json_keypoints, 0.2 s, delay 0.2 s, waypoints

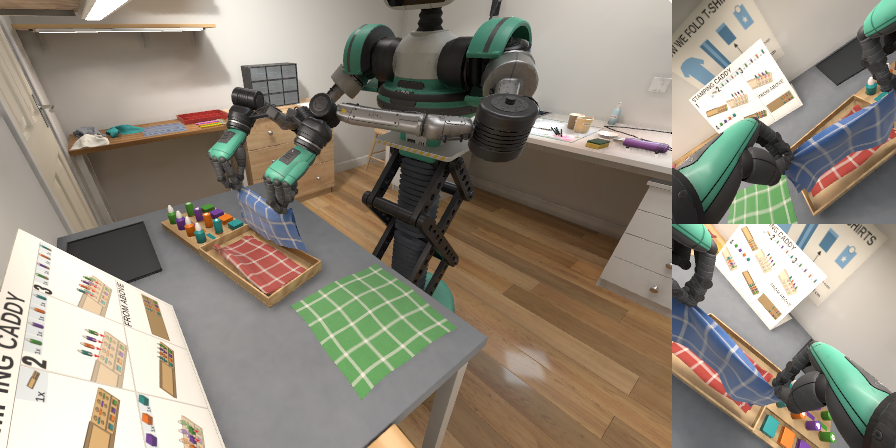R 575 -170 182, 0 5 -100, 97 24 1, 0, tips 15 39 123, 23 46 124, 7 49 123, -10 43 56, -22 42 51. L 559 26 186, 2 -6 -100, -100 3 -2, 0, tips 15 -48 121, 22 -52 125, 5 -51 123, -10 -43 56, -22 -42 51. Base. Camera 882 557 512, -57 -63 -52, -74 68 -2
{"right": {"points": [574.6, -175.3, 301.4, 565.2, -172.0, 181.4, 584.6, -167.1, 181.6], "thumb": [14.7, 38.7, 123.1], "index": [23.2, 46.2, 124.3], "middle": [7.5, 49.0, 123.2], "ring": [-10.4, 42.7, 55.8], "little": [-21.9, 42.0, 50.8]}, "left": {"points": [556.3, 32.5, 306.0, 548.9, 26.2, 186.0, 568.9, 25.5, 186.4], "thumb": [14.8, -47.6, 120.8], "index": [22.3, -51.6, 124.7], "middle": [4.5, -50.9, 123.5], "ring": [-10.3, -43.3, 55.9], "little": [-22.1, -42.1, 51.2]}, "base": [0.0, 0.0, 0.000]}

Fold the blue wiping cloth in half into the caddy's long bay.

{"right": {"points": [558.0, -177.9, 295.4, 547.6, -174.0, 175.5, 567.0, -169.4, 175.6], "thumb": [18.7, 67.0, 108.4], "index": [18.4, 32.3, 117.4], "middle": [4.8, 38.3, 117.3], "ring": [-10.6, 43.0, 55.7], "little": [-21.5, 42.0, 50.7]}, "left": {"points": [539.4, 30.3, 300.0, 531.4, 24.3, 180.0, 551.3, 23.3, 180.4], "thumb": [17.8, -64.3, 112.4], "index": [20.0, -39.4, 119.2], "middle": [5.6, -42.4, 118.1], "ring": [-10.4, -43.5, 55.5], "little": [-21.7, -42.1, 51.3]}, "base": [0.0, 0.1, -0.001]}
